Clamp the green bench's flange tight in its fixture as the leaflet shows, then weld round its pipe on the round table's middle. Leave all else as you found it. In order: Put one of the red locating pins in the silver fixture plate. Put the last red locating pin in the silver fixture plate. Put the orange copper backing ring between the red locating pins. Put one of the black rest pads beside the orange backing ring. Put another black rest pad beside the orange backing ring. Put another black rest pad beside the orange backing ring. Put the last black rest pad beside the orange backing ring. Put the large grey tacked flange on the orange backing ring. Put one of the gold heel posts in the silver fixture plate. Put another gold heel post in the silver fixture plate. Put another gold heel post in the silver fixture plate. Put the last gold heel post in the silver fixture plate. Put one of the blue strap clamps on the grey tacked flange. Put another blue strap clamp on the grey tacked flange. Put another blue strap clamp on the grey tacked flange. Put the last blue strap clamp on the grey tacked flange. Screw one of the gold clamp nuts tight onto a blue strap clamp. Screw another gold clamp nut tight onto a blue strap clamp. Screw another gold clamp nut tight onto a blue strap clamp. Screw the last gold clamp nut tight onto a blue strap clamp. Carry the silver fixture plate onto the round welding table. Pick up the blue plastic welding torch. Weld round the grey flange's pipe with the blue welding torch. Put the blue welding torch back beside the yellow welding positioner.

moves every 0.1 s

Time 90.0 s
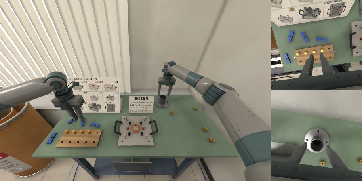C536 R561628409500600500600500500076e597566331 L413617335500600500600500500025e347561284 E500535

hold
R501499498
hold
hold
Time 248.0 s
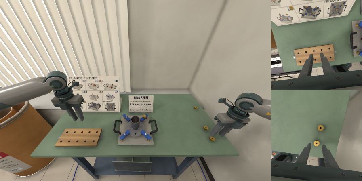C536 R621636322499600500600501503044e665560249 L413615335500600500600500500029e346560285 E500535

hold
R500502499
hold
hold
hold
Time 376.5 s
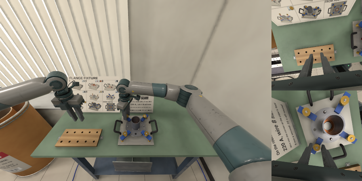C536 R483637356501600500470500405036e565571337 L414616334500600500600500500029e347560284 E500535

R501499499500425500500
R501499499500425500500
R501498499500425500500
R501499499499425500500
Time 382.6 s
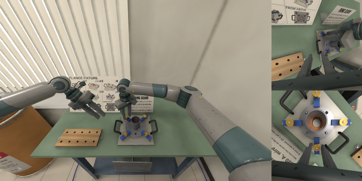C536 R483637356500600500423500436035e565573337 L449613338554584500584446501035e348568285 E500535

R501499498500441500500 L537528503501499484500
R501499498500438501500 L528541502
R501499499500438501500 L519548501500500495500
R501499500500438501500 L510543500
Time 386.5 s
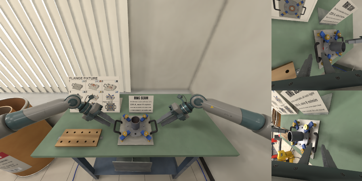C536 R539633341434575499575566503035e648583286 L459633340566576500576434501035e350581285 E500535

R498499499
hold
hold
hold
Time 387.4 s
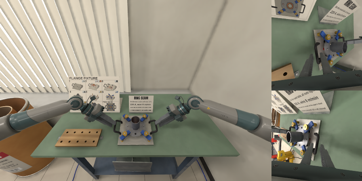C536 R535636341434575499575566503024e646585288 L462636340566576500576434501027e351583286 E500535

R483519499 L517519499500500500497
R486515499 L514515499
R491509499 L509509499
hold
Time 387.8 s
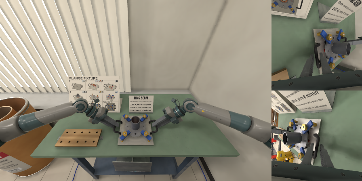C536 R531641340434575499575566503024e643588290 L466641340566575500575434501024e354586288 E500535

hold
R500499499500500500492 L500500498501500500492
R500499499 L500499498
hold
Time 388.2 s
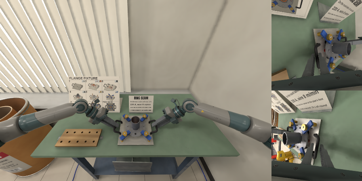C536 R530642341434575499575566503024e643589290 L466642340566575501575434500016e354587288 E500535

L500499499
hold
hold
R500499499500500500484 L500499499500500500484
hold
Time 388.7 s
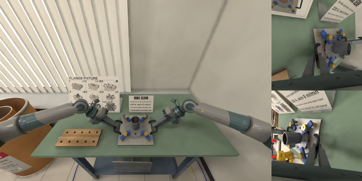C536 R530641341434575499575566503012e643589290 L466641340566575501575434500012e354587288 E500535

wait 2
L500500499
R498499499 L501500499
R496499499 L503499499
R494498499 L505498499
R493495499 L507495499
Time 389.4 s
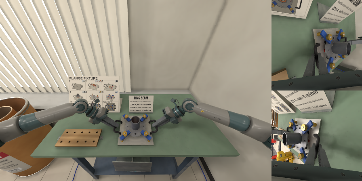C536 R530641341435576499576565502012e642589290 L466641340565576501576435500012e354587289 E500535

R492491499 L507491499
R492485499 L507485499
R492477499 L508477499
R492468498 L508468499
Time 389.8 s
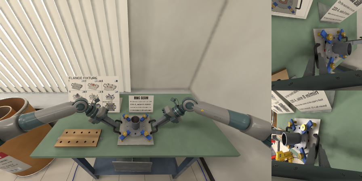C536 R530640340436577498577564501012e642588290 L466640339564577500577436501012e354586288 E500535

R492460498502500503500 L508459498
R492456497e500485507 L508456498
R492456498e500484507 L508456498e500484508
R492458499e500485507 L508458500e501484508
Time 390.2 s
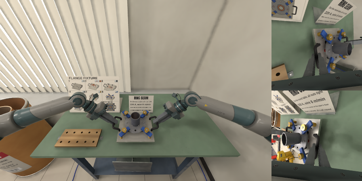C536 R530629340436577498577564501012e643583291 L466630339564577500577436501012e354581289 E500535

R492463499e498489507 L508463499
R492467499e498491506 L508467499
R492473498e499492505 L508472498
R492477498e498495505 L508477498
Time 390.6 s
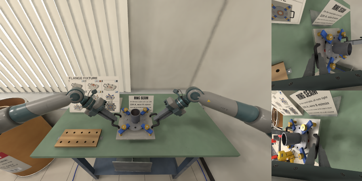C536 R530622340436577498577564501012e643579292 L466623339563577501577437501012e353577290 E500535

R492482498 L508482499
hold
hold
hold
hold
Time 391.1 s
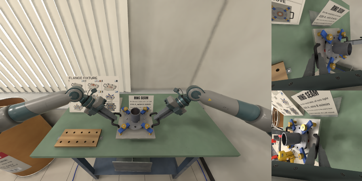C536 R530621340436577498577564501012e643578293 L466621339564577500577436501012e353576290 E500535

B499501502
B497505507
B493512515
B489518523
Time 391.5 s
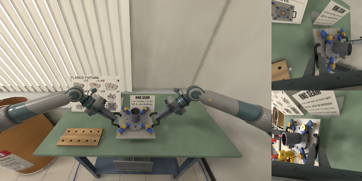C536 R530621339436577498577564501012e642578292 L466621339563578500578437501012e352576290 E500535

B485524531
B481530539
B478536547
B474540553
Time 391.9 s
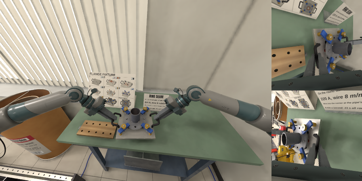C536 R530621339436577498577564501012e643578292 L466621339563577500577437501012e352576290 E500535

B471545560
B468549566
L506488497 B465552571
B462555575
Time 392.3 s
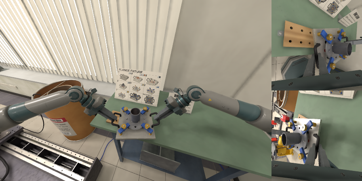C536 R530621339436577498577564501012e643578292 L466621339563577500577437501012e353576290 E500535

B460558579
B459560582
B458562584
B457563585
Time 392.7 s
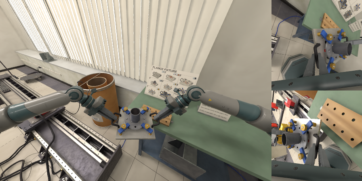C536 R530621339436577498577564501012e644578292 L466621339564577500577436501012e353576290 E500535

B456563585
B456563585
B457562585
B459560583
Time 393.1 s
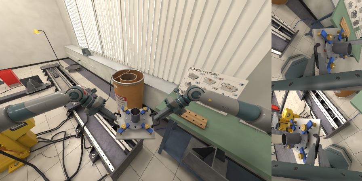C536 R530621339436577498577564501012e644578292 L466621339564577500577436501012e354576290 E500535

B460558580
B462556576
B464553571
B467550566
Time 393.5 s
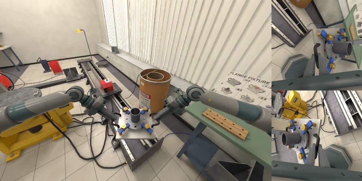C536 R531621339436577498577564501012e644578292 L466621339564577500577436501012e354576290 E500535

B470546561
B473541556
B477536549
L511489499500499497500 B481531541
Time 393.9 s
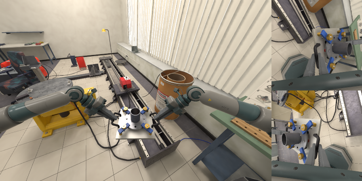C536 R531621340436577498577564501012e644578293 L467621339564577500577436501012e354576291 E500535

B485525533
B488519525
B492513517
B496507509
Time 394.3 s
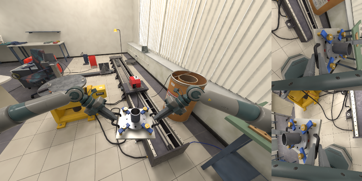C536 R531621340436577498577564501012e644578293 L467621339564577500577436501012e354577291 E500535

B500503503
B503503501
B507506501
B511511503
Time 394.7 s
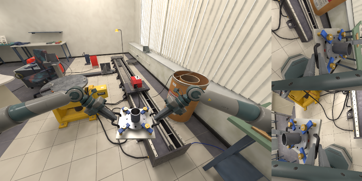C536 R530621340436577498577564501012e642578293 L466621339563577500577437501012e352577291 E500535

B515515504
B518518505
B522521505
B525524506
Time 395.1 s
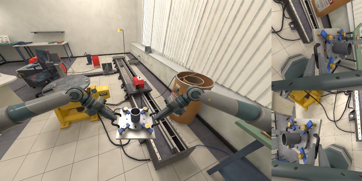C536 R530621340436577498577564501012e643578293 L466621339564577500577436501012e353577291 E500535

B528527507
B531530508
B535534508
B538537509
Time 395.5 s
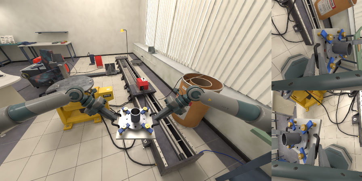C536 R530621340436577498577564501012e643578293 L466621339564577500577436501012e353577291 E500535

B540539510
B542542511
B545544511
B547546512
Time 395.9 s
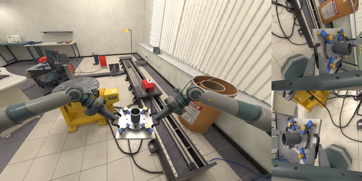C536 R530621340436577498577564501012e643578293 L466621339564577500577436501012e353577291 E500535

B549548513
B551550513
B552551513
B553553513
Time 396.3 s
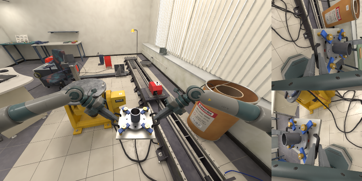C536 R530621340436577498577564501012e643578293 L466621339564577500577436501012e353577290 E500535

B554554514
B556555514
B556555514
B557556514
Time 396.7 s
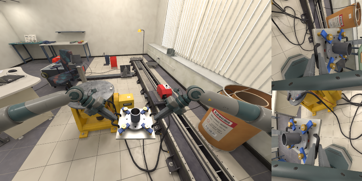C536 R530621340436577498577564501012e643578293 L466621339564577500577436501012e353577290 E500535

B556556514
B556556514
B556555514
B556554514
